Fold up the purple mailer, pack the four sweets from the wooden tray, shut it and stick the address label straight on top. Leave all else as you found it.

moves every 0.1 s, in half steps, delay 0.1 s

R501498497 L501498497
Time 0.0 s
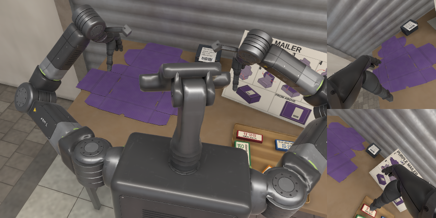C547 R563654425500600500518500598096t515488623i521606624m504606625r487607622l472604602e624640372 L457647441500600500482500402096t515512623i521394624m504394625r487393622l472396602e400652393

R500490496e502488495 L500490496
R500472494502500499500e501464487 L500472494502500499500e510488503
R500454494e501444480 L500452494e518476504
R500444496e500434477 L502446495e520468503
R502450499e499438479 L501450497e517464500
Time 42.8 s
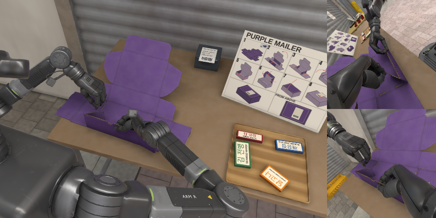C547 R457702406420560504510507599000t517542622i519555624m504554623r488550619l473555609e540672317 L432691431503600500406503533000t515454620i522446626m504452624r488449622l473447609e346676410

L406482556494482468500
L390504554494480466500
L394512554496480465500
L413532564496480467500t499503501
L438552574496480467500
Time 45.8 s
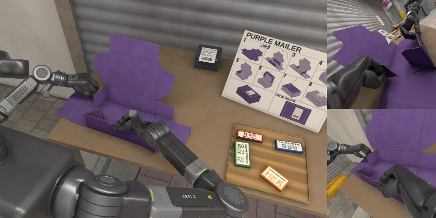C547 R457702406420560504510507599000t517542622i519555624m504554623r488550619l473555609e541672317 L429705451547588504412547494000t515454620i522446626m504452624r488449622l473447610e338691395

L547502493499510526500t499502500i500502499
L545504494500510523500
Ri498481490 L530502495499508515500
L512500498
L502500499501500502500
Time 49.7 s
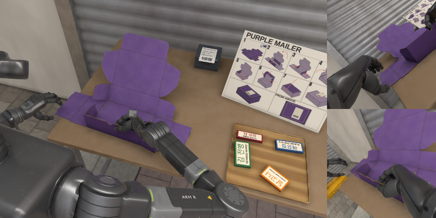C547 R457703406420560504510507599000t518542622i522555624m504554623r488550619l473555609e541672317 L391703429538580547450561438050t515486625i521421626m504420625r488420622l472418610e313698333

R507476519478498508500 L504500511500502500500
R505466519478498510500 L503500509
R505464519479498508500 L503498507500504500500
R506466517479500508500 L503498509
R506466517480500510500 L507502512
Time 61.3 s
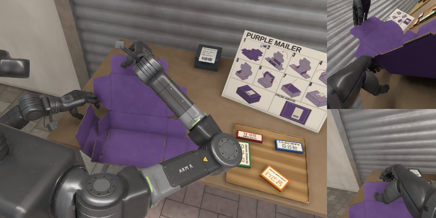C547 R468646439442568544537474589046t515516624i520577626m504577626r488578621l473580609e537653343 L430698422530591529423541452050t515486624i521420625m504422625r488420622l473418609e331702375

L512508498500496528500i500501500
R499500498l500499500 L510508498502496529500m501498501
L508510499502496529500
L506510498502498529500i499500500
Rl499499501 L506506498502498523500m500498500
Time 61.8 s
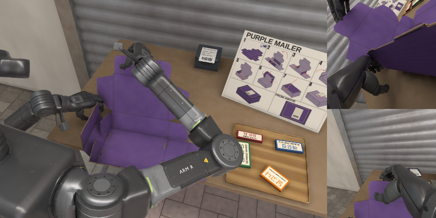C547 R467647438441568544536474589046t515516624i520577626m504577626r488578621l473580609e538653343 L431701422507595531417522449050t515486624i521421625m505421626r488420622l473418609e342702384

L501502497501500515500
hold
Li500500501
Rl500499500 Li501500501
L500498500m499500499
Rl501499499
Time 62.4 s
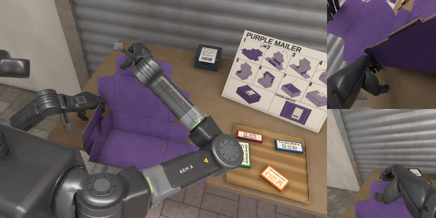C547 R468647438441568544536474589046t515516624i520577626m504577626r488578621l472580610e538653343 L431702422501595531415517449051t515486624i521421626m504420626r488420622l473418609e345701386

Lm499500499
L499498498i500500499
hold
Lm500500501
Rl500501500
R503500501494498502500t500505500i501494500m500494500r500495500l500499500
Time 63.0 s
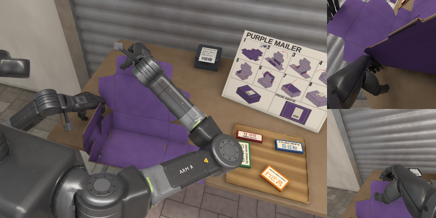C547 R467647438441568544537474589046t515516624i520577626m504577626r488578621l473579609e537653343 L431702422501595531415517450050t515486624i521421625m504420625r488420622l473418609e345701386

R509504507481494505500t500511500i501489500m500489500r500490500
R513508512467490510500t500512500i500489500m500489500r500488500
R514510514462490512500t500507499i500496499m500499499r500494500l499498500
R514510514464490511500t502522493i499487496m500494497r500497500l500498500
R516510513464490511500t503532487i499482494m500490497r500499500l500497500
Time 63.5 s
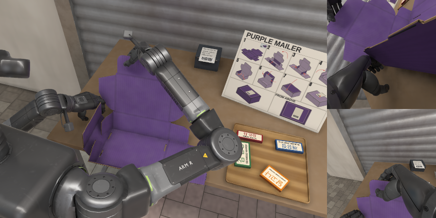C547 R470649440434571522531499595017t516533623i521563624m504567624r488566621l473577609e536649347 L431702422501595531415517450050t515486624i521421625m504420625r488420622l473418609e345701386

R516510513464490511500m500490497l500497500
R514510514464490511500t501511495i500491497m500495499r500494500
R511508511470490511500t500502500i500493498m500499501r500492500l500498500
R506504504483494506500t499495503i500497500m500502502
Rt499490504i500500501m500503502
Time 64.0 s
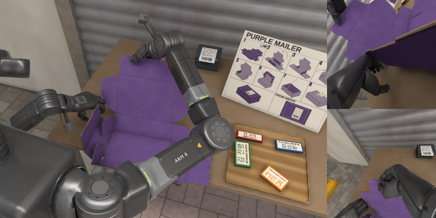C547 R473651442426568498522527594000t517543620i521558624m504558624r488558622l473573609e532646354 L431702422501595531415517450050t515486624i521421625m504420625r488420622l473418609e345701386

Rt499492503i500499501m500502501
Rt500504499i500496499m500498500r500498500l500499500
Rt502521492i500488496m500493498r500498500l500498500
Rt504533483i499482492m501490496r500498500l500498500
Rt504528484i499482492l500498500
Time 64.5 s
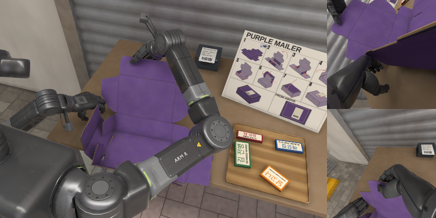C547 R473652442427568498523527594000t516544621i521556624m504556624r488556621l473572609e532646354 L431702422501595531415517450050t515486624i521421625m504421625r488420622l473418609e345701386

Rt504527484i499479490m500492496r500497500l500498500
Rt503526485i498478490m500491496l500498500
Rt502527484r500494498l500498500
R497496497t503528484i498477489m501491496l500498500
hold
hold
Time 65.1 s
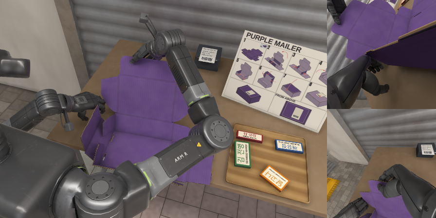C547 R473651442427568499523526594000t517544621i522556625m505555624r487553622l472568609e532646354 L431702422501595531415517450050t515486624i521421625m504421625r488420622l473418609e345701386

hold
Rr501495498l500498500 Lm501500500
hold
hold
Rl501498500
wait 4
Lm499499499
R497496497
hold
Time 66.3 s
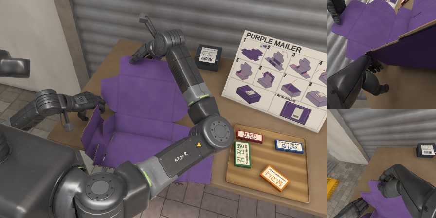C547 R473651442427568498523526594000t517544622i522555625m505555624r488553622l473565609e532646354 L431702422501595531415517450050t515486624i521421625m504421625r488420622l473418609e345701386

Lm500499500
Lm500499501
hold
L489498500t500503500i500496500m500495500r500496500l500496500
L452496503t500509500i500491500m500488500r500491500l500494500
L414494509499500496500t500514500i500486500m500484500r500486500l500491499
L397492517498502484500t500515500i500485500m500486500r500485500l500490497
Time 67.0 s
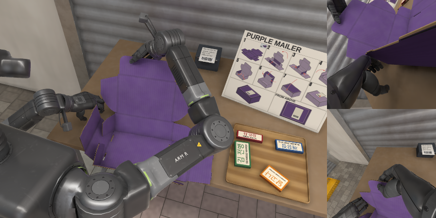C547 R473651442427568498522526594000t517544622i522555625m505555624r488553622l473565609e532646354 L426701422501595531415517450064t515492624i521414625m504412625r488413622l472412609e336699384

R498496501 L403488525496504472500l500491496
R499496509498498501500 L415484536495506463500m500497500l500494497
R501494519 L425480545494506462500
R500492530500500500500 L430478554496506461500
R500492534502502499500i497477488r501494497l500499500 L440476552498506465500
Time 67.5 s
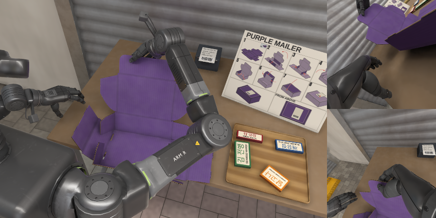C547 R472651445426568497521527594000t517544622i522555625m505555624r488553622l473565609e529645357 L405698430527593527420537452088t515504624i521402625m504401625r488401622l472402605e305684371

R501492536504506499500 L462482535498502477500
R501492538504508499500 L486492514498500490500
R501490542504508499500
R500492547506508498500
R499492549506508498500
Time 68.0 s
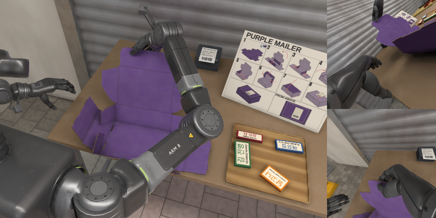C547 R472649455427569502526525593000t517543622i522555625m505554624r488553621l473564609e524643363 L399695437540588525425547453088t514504624i521402625m504401625r488401622l472402605e300678369

R498492548506508498500
R498492548506508498500
R498494548504508499500
R498494546504508499500
R498492541504508499500t502528484i497476488r501496498l500499500
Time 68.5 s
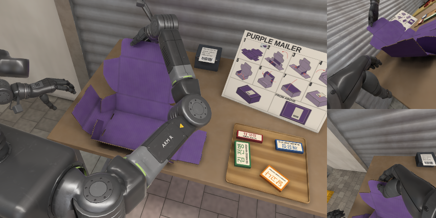C547 R472648468428569509532521592000t517543622i522555625m505554623r488552621l473564609e515639370 L399696437539588525425547453088t515504624i521402625m504401625r488401622l472402605e300678369

R498494535506508498500
R499494530504508499500
R499494526504506499500
R499496520
R501500508502502499500
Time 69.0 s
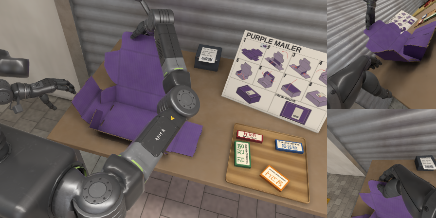C547 R471647477430570515537518591000t517543622i522555625m505554623r488552621l473563609e509637374 L399696437539588525425547453088t514504624i521402625m504401625r488401622l472402605e300678369

R501502502
hold
hold
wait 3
R502496495 L500496496
R505496496 L502494493
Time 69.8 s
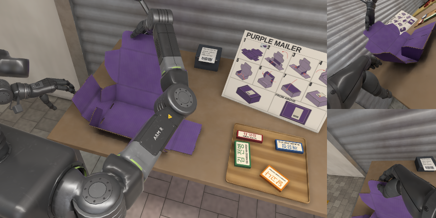C547 R471648478430570516538517591000t517543622i522555625m505554623r488552621l473563609e509637374 L399696437540588525425547453088t514504624i521402625m504401625r488401622l472402605e300678369

hold
R503498497
hold
Rt502528485i498475487m500493497l500499500
R502498499 L501498497
R505498509 L506500493501498502500
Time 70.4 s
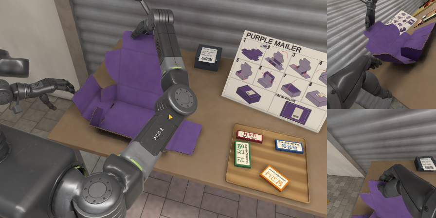C547 R471648478430570516538517591000t516543622i520555625m505554624r488552621l472562609e509637374 L399695436539588525425547453088t515504624i521402625m504401625r488401622l472402605e300678369

R509498518 L510504488499498503500
R508500516 L513506484499498503500
R505504507 L512506485499496503500
R502506499 L512506485499496503500
R500506496t502528484i499476487m500493496r500497499l500499500 L513504484499496503500
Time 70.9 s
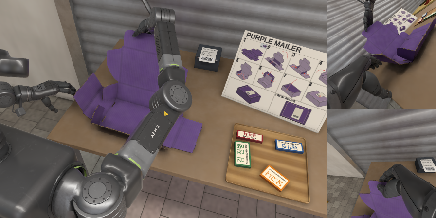C547 R473649481430570516538517591000t516543622i520555625m505554624r488552621l472562609e505636376 L402697433537589525426545450088t515504624i521402625m504401625r488401622l472402605e302682368

L518498485
L525492486500498500500
L538484482503492497500
L549480476507486491500
R501498497 L553478472508482488500
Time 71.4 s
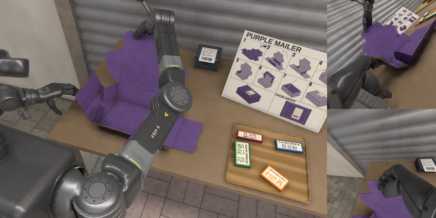C547 R472650481430570516538517591000t516543622i521555625m504554624r488552621l472561609e506637376 L409695430537588529430547447088t515504624i521402625m504401625r488401622l472402605e310691367

L557482470510480488500
L559486470511478489500
L559492470509480490500
L562498471510480492500
L557504475510482492500
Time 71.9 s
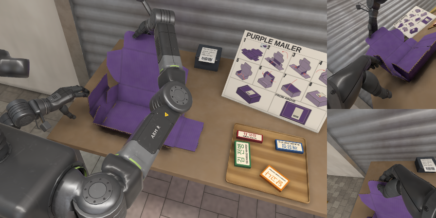C547 R473650481430570516538517591000t516543622i521555625m504554624r488552621l472561609e505637376 L423693424539582542444557440088t515504624i521402625m504401625r488401622l472402605e333709357

L538504482507486495500
hold
hold
Rt502528485i498475486r501496498l500499500 Li500501500
L499498498
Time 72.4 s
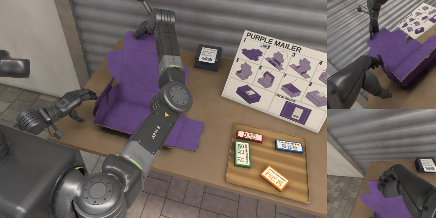C547 R473650481430570516538517591000t516543622i521555625m504554624r488553621l472561609e505636376 L428693422538580547449560438088t515504624i521401625m504401625r488401622l472402605e341713351

hold
L502498495
L514500486502494499500
L528504477503488497500
L537508473503486497500i501500501e555516452
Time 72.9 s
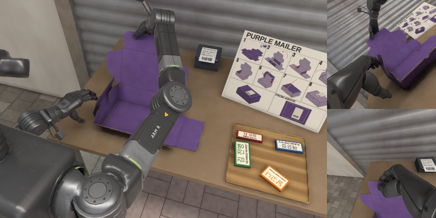C547 R472650481430570516537517591000t516543622i521555625m504554624r489552621l472560609e505637376 L430694420537579549452561437088t515504624i520402625m504401625r488401622l472402605e346715346

L539512479504488499500e540508470
Rr500497499l500499500 L539516483506488498500e528504483
L533516486506490498500e520504486
L522512490504494499500i501502500e512502491
Le506500498
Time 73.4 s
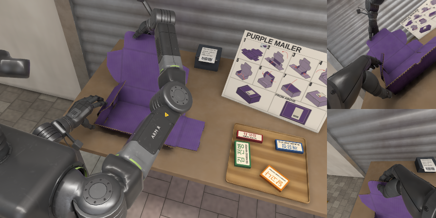C547 R473650481430570515537517591000t516543622i521555625m504554624r488553622l472559609e505636376 L438697416534576555459565435089t515504624i521400625m504401625r488401622l472402605e353716340

Li501503500
L499500498
Li501504501
R498496494502502499500 L502500499500498500500t501498501i500504501r500502500l500501501
R497494491504502499500 L504500500501492497500t501493501i500506501m500502500e512502493
R496492482508502499500e530508484 L507498502504488499500t501482502i500511502m500505500r500505500l500503502e516502496
